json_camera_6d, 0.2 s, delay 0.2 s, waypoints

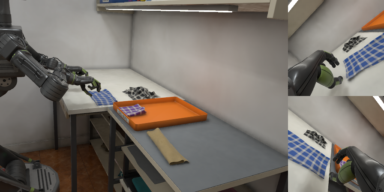R -289 -22 1429, 42 78 47, 80 -56 20, 35, tips 15 22 124, 24 71 125, 6 71 125, -10 40 66, -21 39 59. L -409 -102 1654, 41 78 48, -81 55 -20, 35, tips 15 -22 124, 24 -72 125, 7 -72 125, -10 -40 66, -21 -39 60. Base. Camera 1318, 7 -95 -30
{"right": {"position": [-0.289, -0.022, 1.429], "rotation": [-0.418, -0.291, 0.861, 0.803, -0.561, 0.201], "gripper": 0.035, "thumb": [0.015, 0.022, 0.124], "index": [0.024, 0.071, 0.125], "middle": [0.006, 0.071, 0.125], "ring": [-0.010, 0.040, 0.066], "little": [-0.021, 0.039, 0.059]}, "left": {"position": [-0.409, -0.102, 1.654], "rotation": [0.415, 0.308, -0.856, -0.813, 0.548, -0.197], "gripper": 0.035, "thumb": [0.015, -0.022, 0.124], "index": [0.024, -0.072, 0.125], "middle": [0.007, -0.072, 0.125], "ring": [-0.010, -0.040, 0.066], "little": [-0.021, -0.039, 0.060]}, "base": [0.000, 0.000, 0.000]}

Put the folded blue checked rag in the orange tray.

{"right": {"position": [-0.290, -0.027, 1.427], "rotation": [-0.418, -0.288, 0.862, 0.805, -0.558, 0.204], "gripper": 0.036, "thumb": [0.015, 0.022, 0.124], "index": [0.024, 0.072, 0.125], "middle": [0.006, 0.071, 0.125], "ring": [-0.010, 0.040, 0.065], "little": [-0.021, 0.039, 0.059]}, "left": {"position": [-0.408, -0.107, 1.652], "rotation": [0.416, 0.309, -0.855, -0.814, 0.546, -0.198], "gripper": 0.036, "thumb": [0.015, -0.021, 0.124], "index": [0.024, -0.072, 0.125], "middle": [0.006, -0.072, 0.125], "ring": [-0.010, -0.040, 0.066], "little": [-0.021, -0.040, 0.060]}, "base": [0.000, 0.000, 0.000]}
